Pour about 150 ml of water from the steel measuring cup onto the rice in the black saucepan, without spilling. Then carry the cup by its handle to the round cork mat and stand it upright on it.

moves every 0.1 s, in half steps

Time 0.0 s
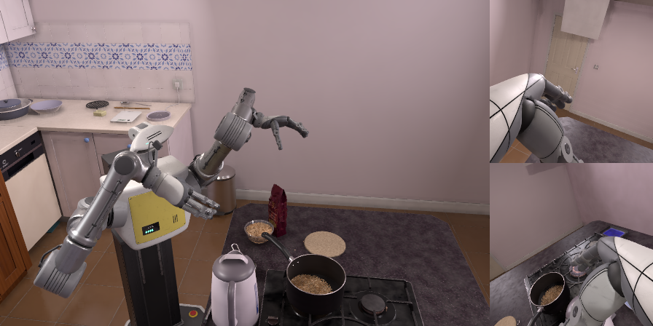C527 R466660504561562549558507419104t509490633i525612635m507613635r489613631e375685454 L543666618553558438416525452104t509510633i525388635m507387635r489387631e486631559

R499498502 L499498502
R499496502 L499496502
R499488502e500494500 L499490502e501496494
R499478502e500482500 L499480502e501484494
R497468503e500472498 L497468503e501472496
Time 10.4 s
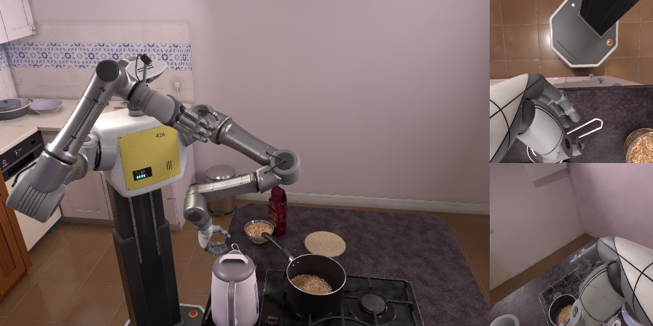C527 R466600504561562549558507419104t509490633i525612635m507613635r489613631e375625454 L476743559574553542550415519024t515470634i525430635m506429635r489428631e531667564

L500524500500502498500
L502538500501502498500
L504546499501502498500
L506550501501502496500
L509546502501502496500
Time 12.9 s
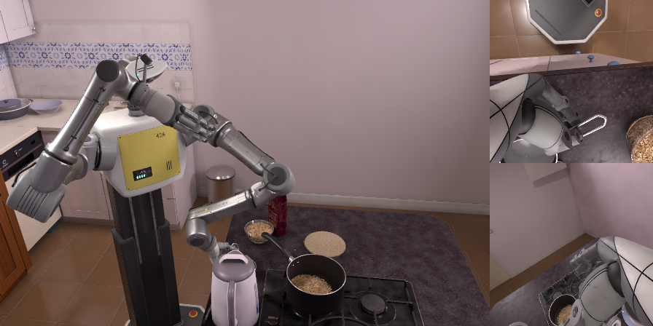C527 R466600504561562549558507419104t509490633i525612635m507613635r489613631e375625454 L486759561584533544532406508000t517458634i525444636m506443635r489442632e526678562

L499498502497500495500i500499500
L499496502494502493500t500499500i500502499m500500499r500501500
L499494502493504489500t500494498i499508498m500501499r500502499e490492482
L499490502492504485500t502483492i497514495m500504497r500504498e483486471
L497486503490504486500t503472486i495518492m499508496r500506497e482482469
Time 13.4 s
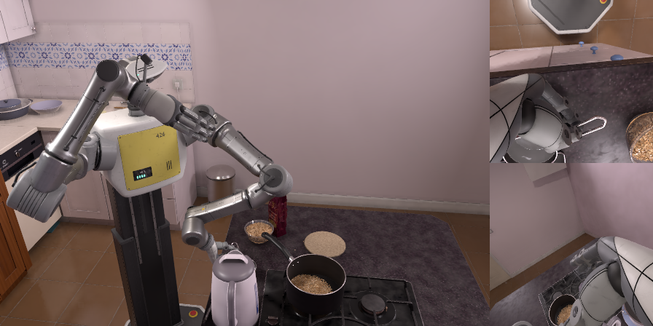C527 R466600504561562549558507419104t509490633i525612635m507613635r489613631e375625454 L486758561588527540524404513000t518454633i525446635m507445634r489440632e523677558

L497482503491502488500t503472486i495517492e485478471
L499480502t503474487m499508496e488474476
L499480502499500496500t503474487i494514493m500510495e495470481
L499482504t503474487e494472483
L499486502t502475488i495516493e496474484
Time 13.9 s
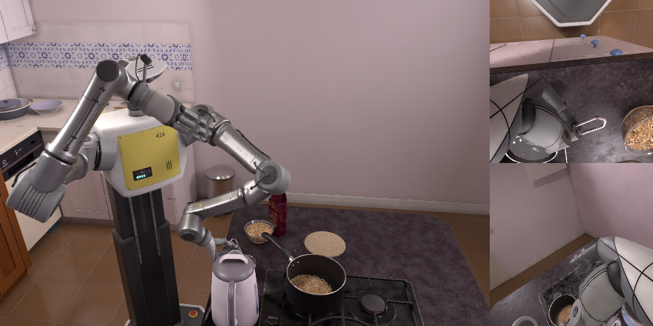C527 R466600504561562549558507419104t509490633i525612635m507613635r489613631e375625454 L486753561589524539520403515000t518453633i520446635m507445635r489440632e520671552

L499492502498500500500t502475488i500517492e498482490
Lt502475488i500518492
Lt502474488
L500498502t502474488
L500498502498500499500t502474488
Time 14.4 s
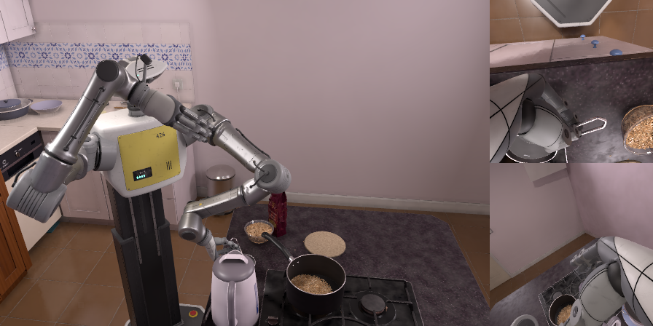C527 R466600504561562549558507419104t509490633i525612635m507613635r489613631e375625454 L486753561589524539520403515000t518453633i523446635m507445635r489440632e519669551

Lt502474487i497518491
Lt502474487m499510494
Lt502474487
Lt502474487i495516492m499511494
Lt502474487
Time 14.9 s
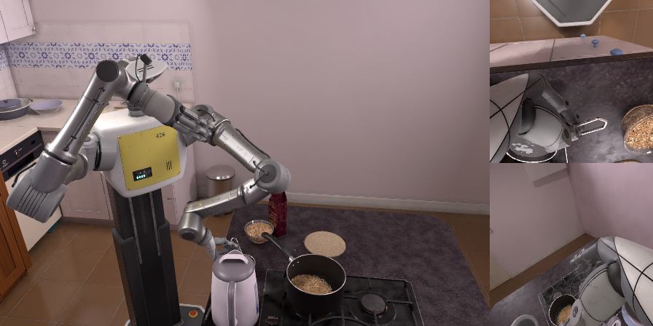C527 R466600503561562549558507419104t509490633i525612635m507613635r489613631e375625454 L486753561589524539520403515000t518453633i526448635m508445635r489440632e519669551

Lt502474487
Lt503474487
Lt503474487i495516492m497508496r500508497
Lt503474487
Lt503474487i495517492
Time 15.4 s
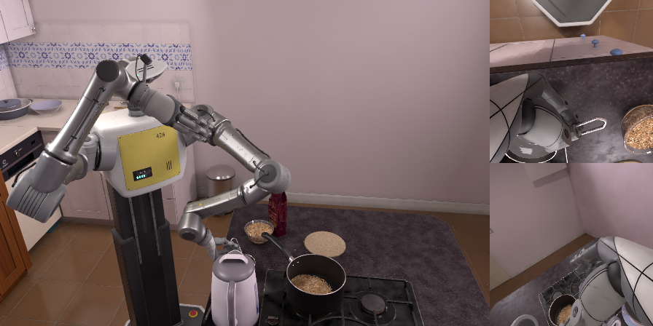C527 R466600503561562549558507419104t509490633i525612635m507613635r489613631e375625454 L486753561589524539520403515000t518453633i524447635m506445635r489440632e519669551

Lt503474488
Lt502475487m499509495
Lt502474487i495518491
Lt502474487
Lt502474487i495518491
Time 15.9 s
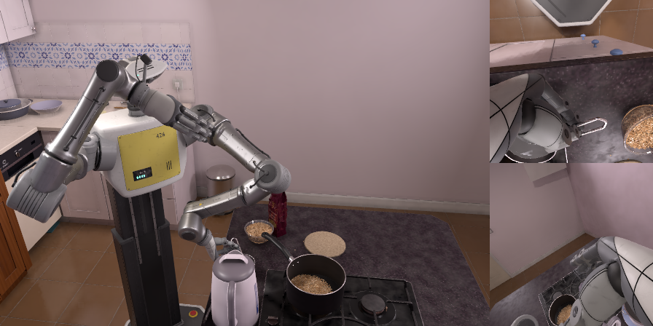C527 R466600503561562549558507419104t509490633i525612635m507613635r489613631e375625454 L486753561589524539520403515000t518453633i526448635m505445635r489441632e519669551

Lt502474487m500510495
Lt502474487
Lt502474487
Lt502474488
Lt502474488
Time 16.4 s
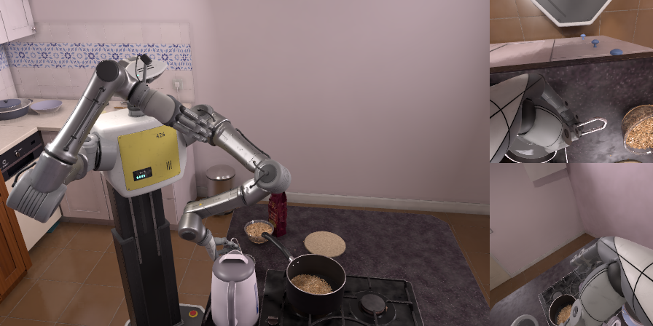C527 R466600503561562549558507419104t509490633i525612635m507613635r489613631e375625454 L486753561589524539520403515000t518453633i524447635m506445635r489441632e519669551

Lt502474488
Lt502474487
Lt502474487
Lt501474487
Lt501475488i496519491
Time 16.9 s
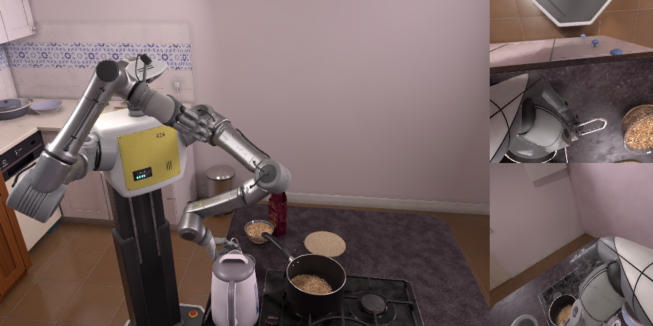C527 R466600503561562549558507419104t509490633i525612635m507613635r489613631e375625454 L486753561589524539520403515000t518453633i524447635m506445635r489441632e519669551

Lt501475488
Lt501475488
Lt501475487
Lt501475487
Lt501475487
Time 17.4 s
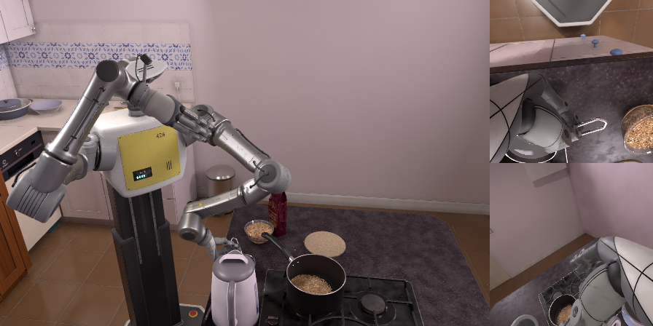C527 R466600503561562549558507419104t509490633i525612635m507613635r489613631e375625454 L486753561589524539520403515000t518453633i524447635m506445635r489441632e519669551

Lt501474488
Lt501474488
Lt500474488
Lt500474488
Lt500474487m500510494
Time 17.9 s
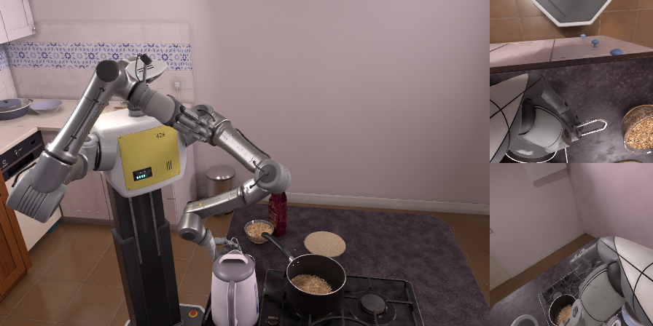C527 R466600503561562549558507419104t509490633i525612635m507613635r489613631e375625454 L486753561589524539520403515000t518454633i524447635m506445635r489441632e519669551

Lt500474487
Lt500474488
Lt500475488m499509495
Lt500475488i496519490
Lt500475488
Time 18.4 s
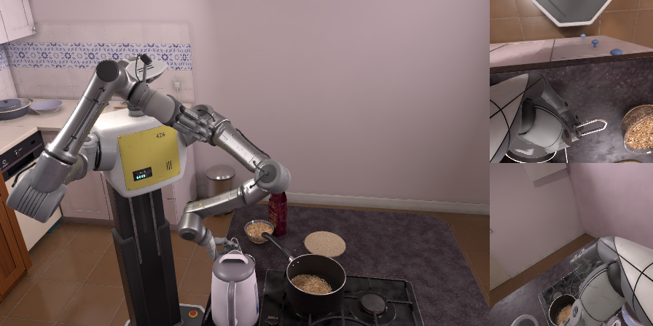C527 R466600503561562549558507419104t509490633i525612635m507613635r489613631e375625454 L486753561589524539520403515000t518454633i524448635m506445635r489441632e519669551

Lt500475488
Lt499475488m500510494
Lt499475488
Lt499475488m499509495
Lt499475488m498507496
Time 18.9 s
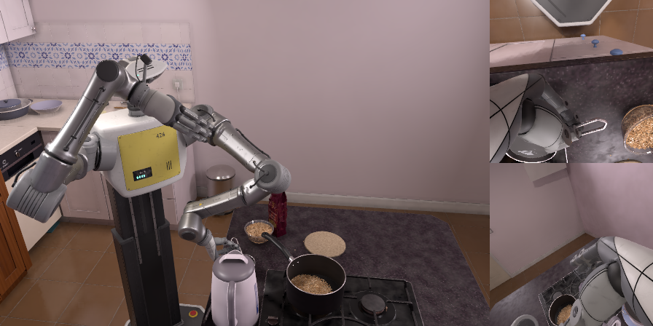C527 R466600503561562549558507419104t509490633i525612635m507613635r489613631e375625454 L486753561589524539520403515000t518453633i524448635m507445635r489441632e519669551

Lt499475488
Lt499475488m500510495
Lt499475488m500510494
Lt499475488m499509495
Lt499475488m498506496
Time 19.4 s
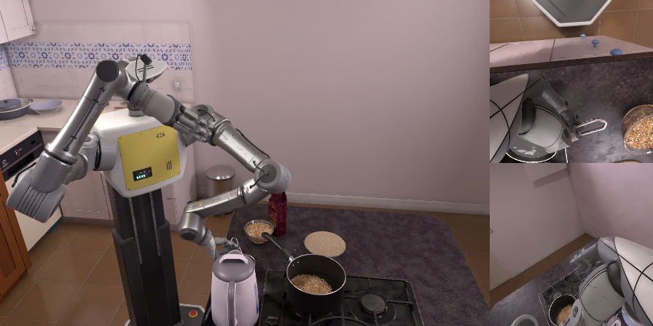C527 R466600503561562549558507419104t509490633i525612635m507613635r489613631e375625454 L486753561589524539520403515000t518453633i524448635m507445635r489441632e519669551

Lt499475488m498507496
Lt499475488m499509495
Lt499475488
Lt499475489m499510495
Lt498475489
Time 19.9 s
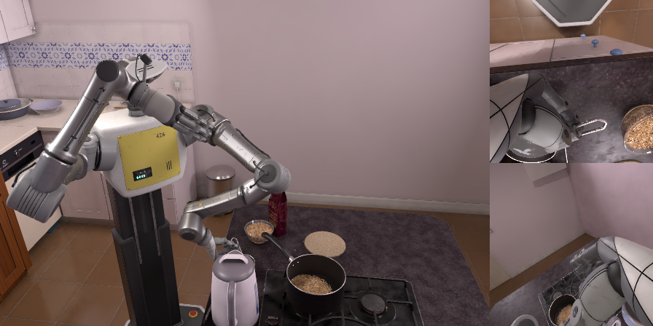C527 R466600503561562549558507419104t509490633i525612635m507613635r489613631e375625454 L486753561589524539520403515000t518453633i524448635m506445635r489441632e519669551

Lt498475488
Lt498475488m500511494
Lt498475488m500511493
Lt498475488
L499496502t498475488
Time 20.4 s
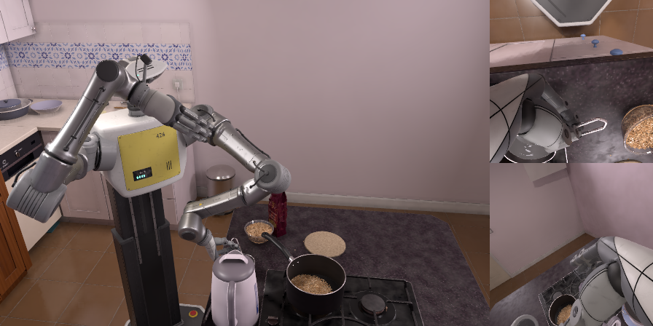C527 R466600503561562549558507419104t509490633i525612635m507613635r489613631e375625454 L486753561589524539520403515000t518453633i524448635m505445635r489442631e519669551

L502490500495500497500t498475488i495519491m501512493
L506480499493500496500t498475488
L512468497492502494500t498475488i495520490m500509495
L517456494490502492500t502473487i495519490m497507496r500509496
L522442491492502494500t502473487e505428486
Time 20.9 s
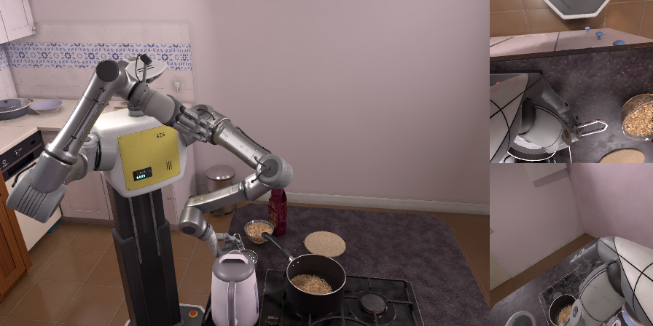C527 R466600503561562549558507419104t509490633i525612635m507613635r489613631e375625454 L489746559590523536516403520000t518454633i524448635m508446634r489441632e521664551

L524430490495502495500t501474487i496518491e505408485
L526424490495502495500t501474488m498508496r500508496e512410497
L526422490497502497500t501474488
L528422487498504499500t500474488r501507497
L532424486t500474488m500509495r501506497
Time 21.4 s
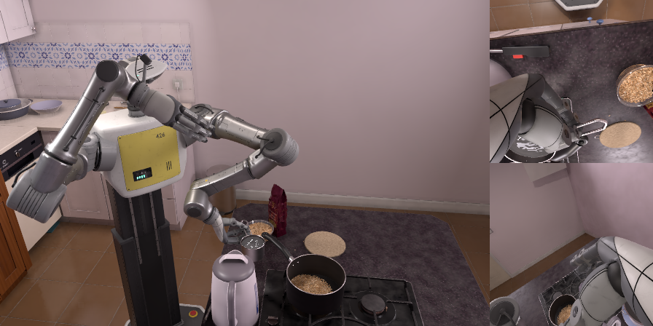C527 R466600503561562549558507419104t509490633i525612635m507613635r489613631e375625454 L496726555592522533515404522000t518454633i523448635m506446635r489441631e524641551

L540428480500502498500t500474488
L547436474500504498500t500474488
L558452466500504498500t500474488m498508496r500506497
L564468460498504499500t500474488
L569484455498504499500t500474488
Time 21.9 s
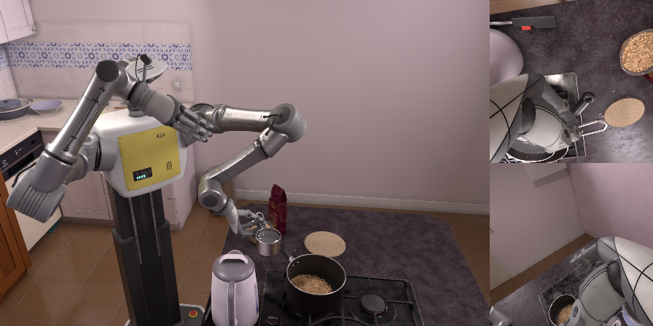C527 R466600504561562549558507419104t509490633i525612635m507613635r489613631e375625454 L511713546593522530516404521000t518454633i523448635m506446635r489441631e531625562

L569496455t500474488m499509495
L569506453498504499500t500474488
L569510453t500474488r500505498e515516521
L566512456498504499500t500474488e514518517
L562510459498504499500t500474488
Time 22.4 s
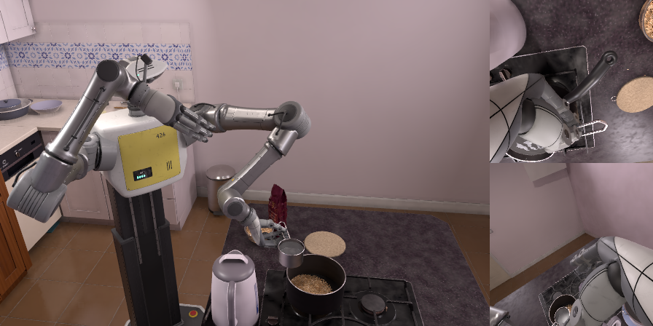C527 R466600504561562549558507419104t509490633i525612635m507613635r489613631e375625454 L530716533594521528516403520000t518454633i523448635m506446635r489441631e536625569

L553508465498504500500t500474487m500510494
L543506471498504500500t499474487
L530504480498504499500t499474488m499509495
L518502488t499474488m497507496
L507500494t500474488
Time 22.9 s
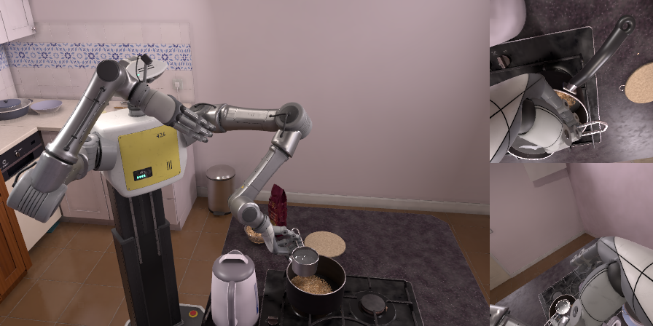C527 R466600504561562549558507419104t509490633i525612635m507613635r489613631e375625454 L539717527594521526516403520000t518454633i523448635m507445635r490440631e537627570

Lt499474488m499509495
Lt499474488m499511494
Lt499474488
Lt499474487m499510494
Lt499474488m501512493
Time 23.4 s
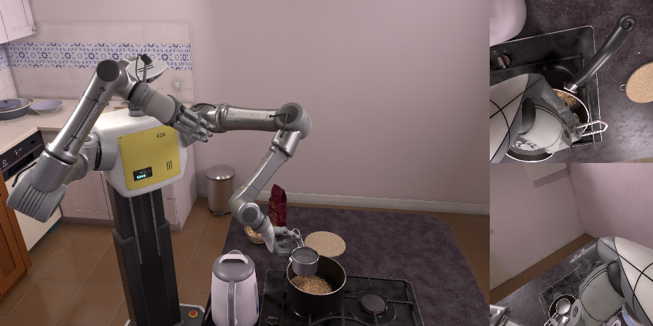C527 R466600504561562549558507419104t509490633i525612635m507613635r489613631e375625454 L540717527594521526516403520000t518454633i523448635m506445635r489441631e537627570

Lt499474488
Lt499474488m498508495
Lt502473487i497517491m497508496r499507497
Lt502473487
Lt500473487
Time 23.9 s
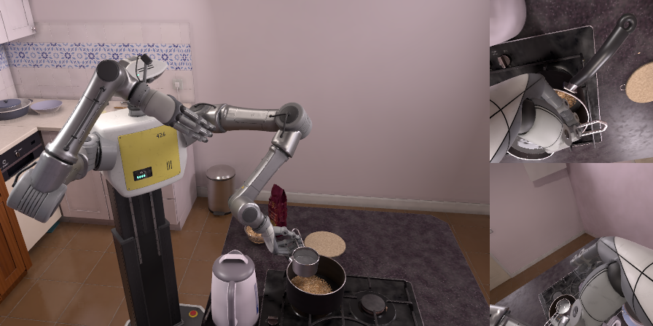C527 R466600504561562549558507419104t509490633i525612635m507613635r489613631e375625454 L540717527594521526516403520000t518454633i523449634m508445635r489440632e537627570

Lt500474488
Lt500474488
Lt500474488i497517492
Lt500474488
Lt500474488
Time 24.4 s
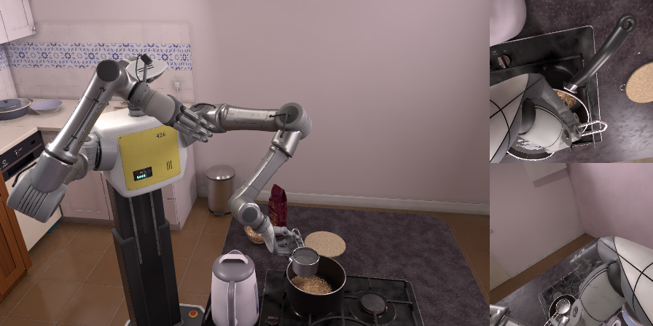C527 R466600504561562549558507419104t509490633i525612635m507613635r489613631e375625454 L539717527594521526516403520000t518454633i523448635m508446635r488440632e537627570

Lt500474487
Lt500474487
Lt500474487
Lt500474488
Lt499474488
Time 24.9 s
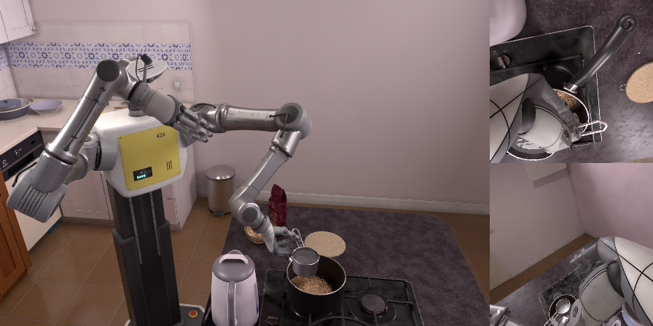C527 R466600504561562549558507419104t509490633i525612635m507613635r489613631e375625454 L539717527594521526516403520000t518454633i523448635m508446635r488440632e537627570

Lt499474488
Lt499474488
Lt499474488
Lt499474488
Lt499474488
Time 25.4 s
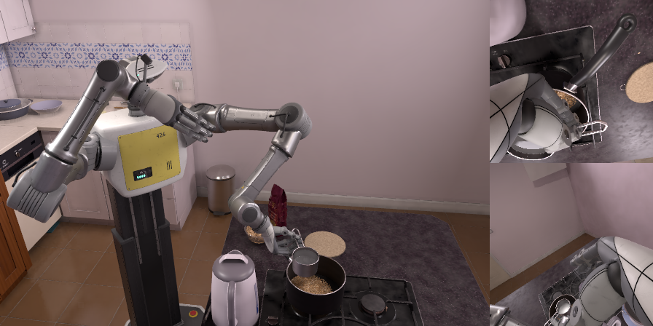C527 R466600504561562549558507419104t509490633i525612635m507613635r489613631e375625454 L539717527594521526516403520000t518454633i523448635m508446635r488440631e537627570

Lt499474488m498509495
Lt499474488
Lt499474488
Lt499474488m499510494
Lt498474488
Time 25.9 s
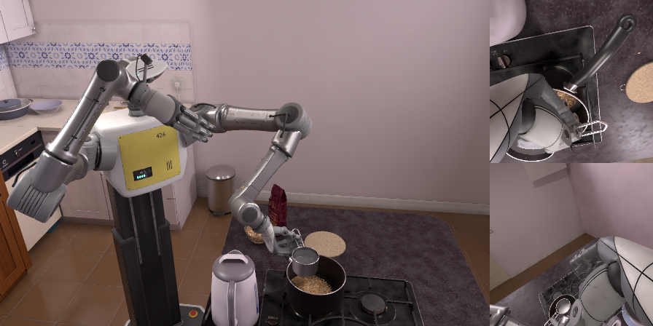C527 R466600504561562549558507419104t509490633i525612635m507613635r489613631e375625454 L539717527594521526516403520000t518454633i523448635m506446635r488440631e537627570

Lt498474488r500505498
Lt498474488m500511494
Lt498474488
Lt498474488m499510494
Lt498474488m498508496
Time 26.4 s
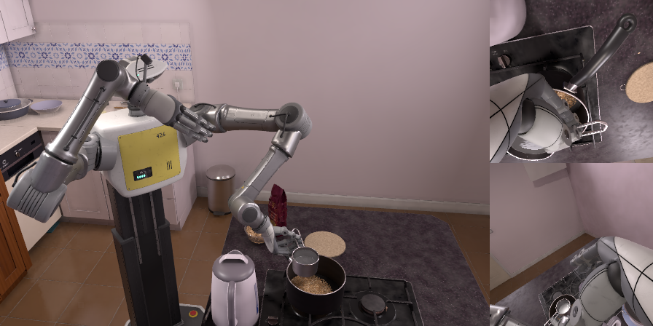C527 R466600504561562549558507419104t509490633i525612635m507613635r489613631e375625454 L539717527594521526516403520000t518454633i523448635m507446635r488440631e537627570

Lt498474487m498508495
Lt497474488m499510494
Lt497474488
Lt497474488
Lt497474488m500512493
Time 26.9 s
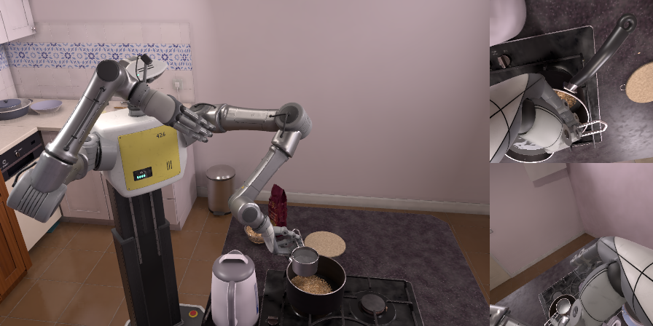C527 R466600504561562549558507419104t509490633i525612635m507613635r489613631e375625454 L539717527594521526516403520000t518454633i523448635m505445635r488441631e537627570

Lt497474488
Lt496474488m501514492
Lt496473488i497519491m503516490r501501500
Lt496473487m501514491
Lt496473487i497518491m499508495r500505498
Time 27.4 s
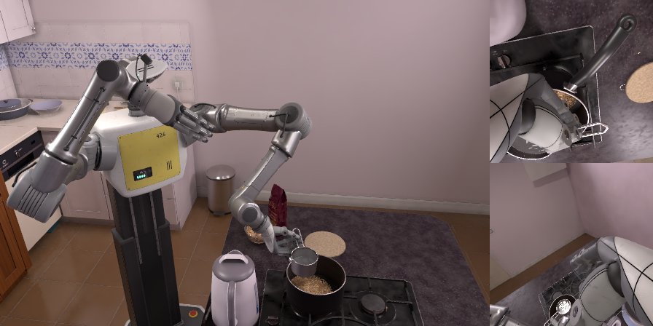C527 R466600504561562549558507419104t509490633i525612635m507613635r489613631e375625454 L540717527594521526516403520000t518455634i523448635m508447634r489440632e537627570

Lt496473487
Lt496473487m498506496
Lt496473487m498507496
Lt496474488m498508496
Lt496474488m499509495
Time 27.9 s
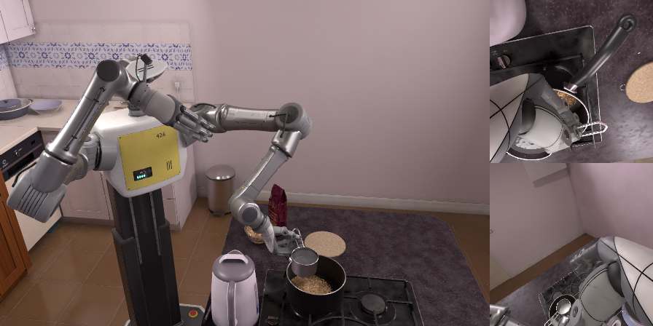C527 R466600504561562549558507419104t509490633i525612635m507613635r489613631e375625454 L539717527594521526516403520000t518454633i524448635m507446634r488440632e537627570

Lt495474488
Lt495474488
Lt495474488m498508496
Lt495474487m498507496
Lt495474488m498508496
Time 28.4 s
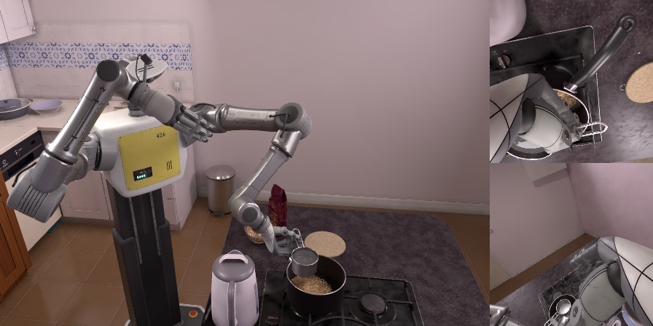C527 R466600504561562549558507419104t509490633i525612635m507613635r489613631e375625454 L539717527594521526516403520000t518454633i524448635m507446634r488440632e537627570

Lt495474488m499510495
Lt495474487
Lt495474487
Lt495474487m499508495
Lt495473488
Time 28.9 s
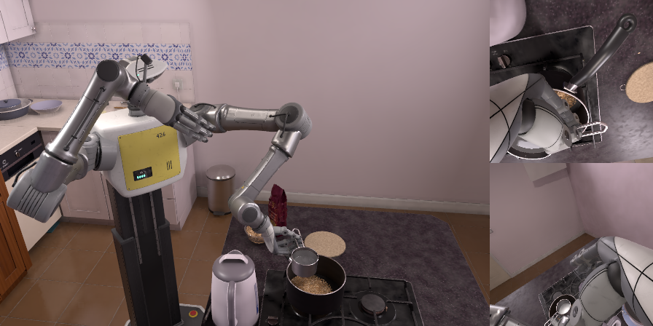C527 R466600504561562549558507419104t509490633i525612635m507613635r489613631e375625454 L539717527594521526516403520000t518455633i523449635m508446634r488440632e537627570

Lt495473488m498508496
Lt495474488m498507497
Lt495474488m498508496
Lt495473487m499510494
L498498500497500503500t495473487
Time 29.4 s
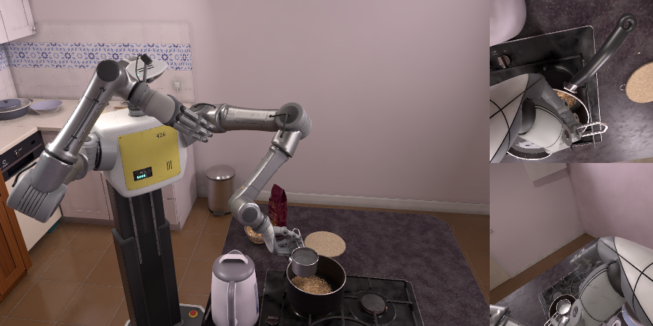C527 R466600504561562549558507419104t509490633i525612635m507613635r489613631e375625454 L539718527594521526516403520000t518455633i523449635m507446634r488440632e537627570

L498500500494498510500t495473487
L500502502491498514500t495473488m499509495
L501504504490498519500t495473487
L501506504491498521500t495473487
L502504501492498520500t494473487
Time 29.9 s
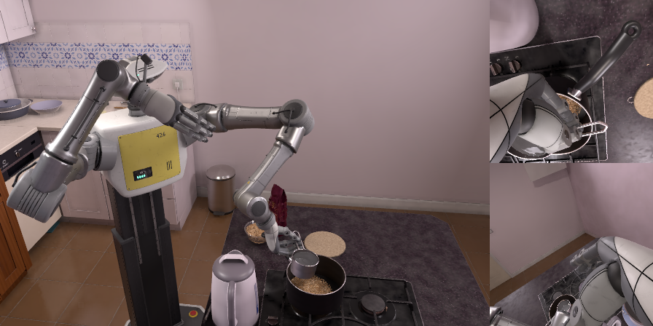C527 R466600504561562549558507419104t509490633i525612635m507613635r489613631e375625454 L540720527589537526531408526000t518455633i523449635m507446634r488440632e540626577

L502504501492500518500t494474487
L500502502492500516500t494474487m498508495
L499502502494500516500t494474488
L500500502495500515500t494474488m499509495
L500500502495500514500t494474488m500511494
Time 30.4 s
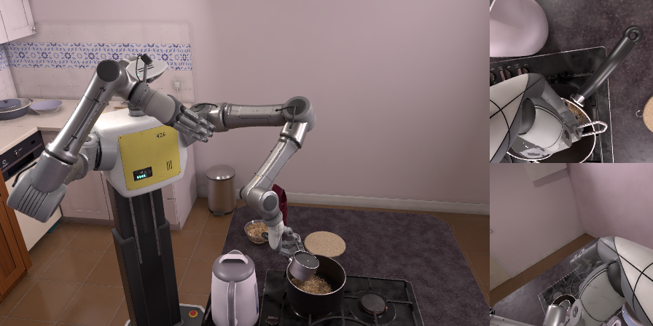C527 R466600504561562549558507419104t509490633i525612635m507613635r489613631e375625454 L540722527582551524544415529000t518455633i523449635m507446634r488440632e543626584

L500498502493500514500t494474488
L501498504495500515500t494474488m498508496
L501496504495500515500t499472487i497516492r501508497
L500496502495498515500t497473487r501507497
L502496501495498515500t497473487m499509495
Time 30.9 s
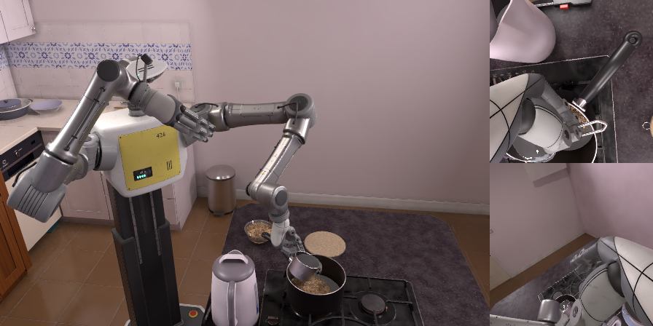C527 R466600504561562549558507419104t509490633i525612635m507613635r489613631e375625454 L541722527574563523555423532000t518455633i523448635m506446635r489441631e545626590

L502496501495500515500t497473487m499510494
L500496502494500516500t497473487
L501496504493500514500t497473487
L503496503495500514500t497473487m501511493r500504499
L503496503495500515500t497473487i497517491m501512493r500503499
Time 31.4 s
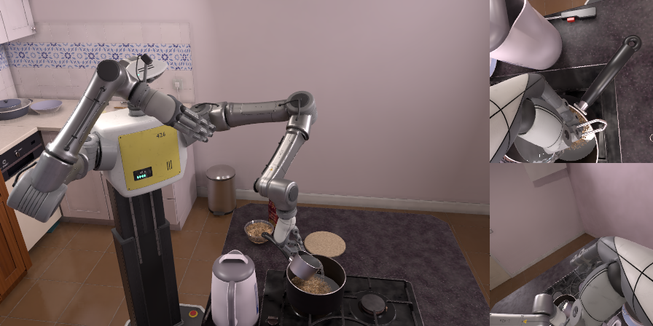C527 R466600504561562549558507419104t509490633i525612635m507613635r489613631e375625454 L542723527565573521566433534000t518454633i523448635m508446634r489441632e547625596

L502496501495500515500t497473488m500511494
L502496501495500515500t497473488i497517492m497507497r500506497
L502496501495500515500t497474487m498507496e501500506
L503496503495500515500t497474488
L503496503495500515500t497474488i496519491m499509495
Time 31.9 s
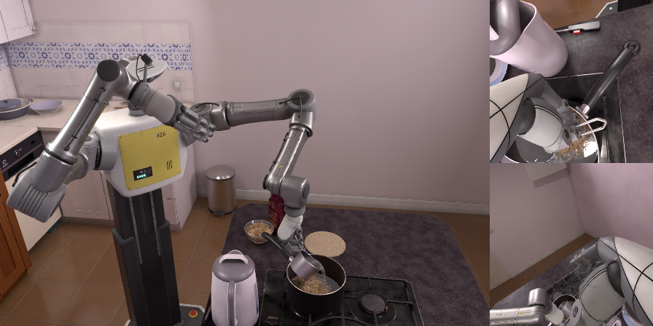C527 R466600504561562549558507419104t509490633i525612635m507613635r489613631e375625454 L542723527553583518575444536000t518453633i524447635m507446634r489441631e548625600

L503498503495500515500t497474487
L503498503495500514500t497474487r500505498
L502498501495500514500t497474487i495520490
L502498501495500515500t497474487
L502498501497500513500t497474487
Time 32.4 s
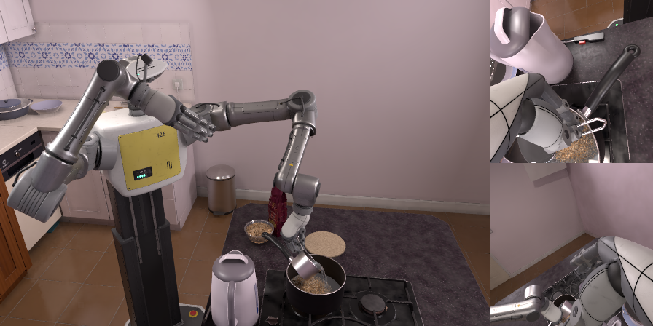C527 R466600504561562549558507419104t509490633i525612635m507613635r489613631e375625454 L543724527541590516582456537000t518454633i524447635m507446634r489442631e548627604

L502496501498498509500t497474487i496519490
Lt497474487
L497496503498500500500t497474488
L497498503t497474488i496519491
Lt497474488
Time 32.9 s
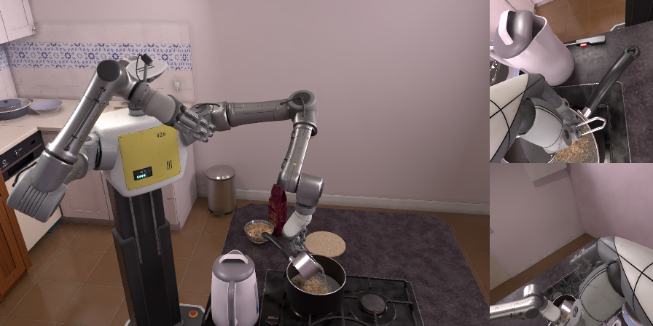C527 R466600504561562549558507419104t509490633i525612635m507613635r489613631e375625454 L544724528539591515583459538000t518454633i524447635m507447634r489443631e549627605

Lt497474488
Lt497474487
L496496501499500496500t497474487
L492496500500500492500t497474487
L489496498502500483500t497474488i495520490
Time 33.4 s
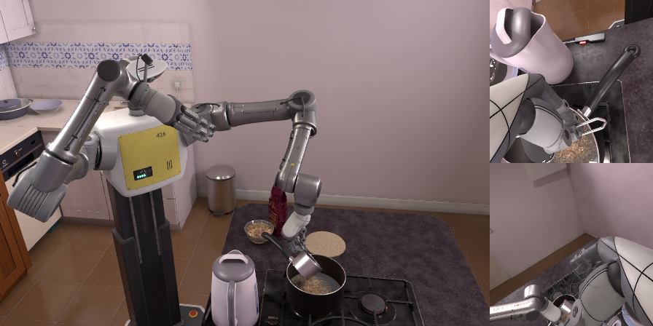C527 R466600504561562549558507419104t509490633i525612635m507613635r489613631e375625454 L543724527542589516581455538000t518454633i524447635m507447634r489443631e549627604

L485496499506500474500t497474488e492486465
L484496500507500468500t497474488i495520490
L483496498506500464500t497473488
L485496497506500464500t497473488
L485498499506500464500t497473487
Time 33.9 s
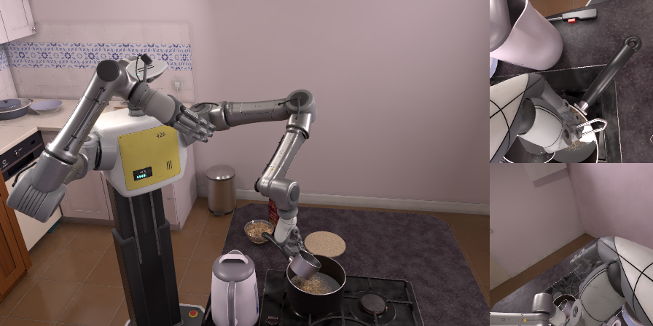C527 R466600504561562549558507419104t509490633i525612635m507613635r489613631e375625454 L541723527567571522563430534000t518454633i525448635m507447634r489443631e546624596

L487500499508500463500t497473487
L489500498508500463500t497473487
L490496500506502464500t497473487r500503499
L490490500506502464500t497473487e478502442
L492488500507500468500t497473487
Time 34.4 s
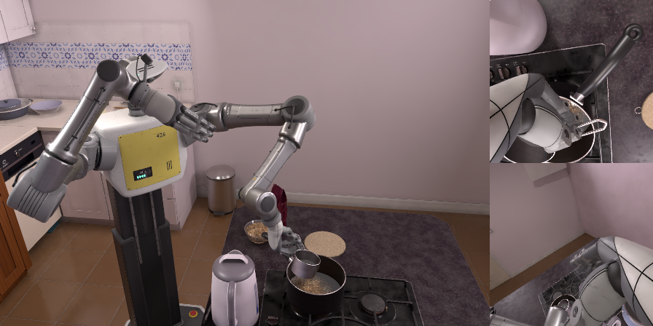C527 R466600504561562549558507419104t509490633i525612635m507613635r489613631e375625454 L540721527586544525537412528000t518454633i525448635m507446634r489442632e542625582

L494490501505500476500t496473487
L496494501503500485500t496473487r500504498
Lt496473487
Lt496473487
Lt496473487r500503499
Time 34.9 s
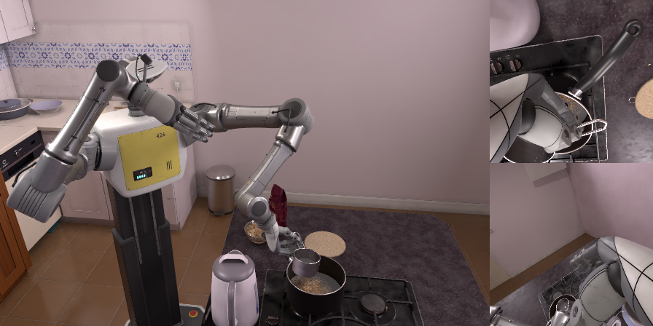C527 R466600504561562549558507419104t509490633i525612635m507613635r489613631e375625454 L540720527590536526529408526000t518454633i525448635m507447634r489442631e540625577

Lt496473487
L497498503t496473487
L500496510500498498500t496474487r500504498
L503494520501494498500t496474487
L509490537503488495500t496474487
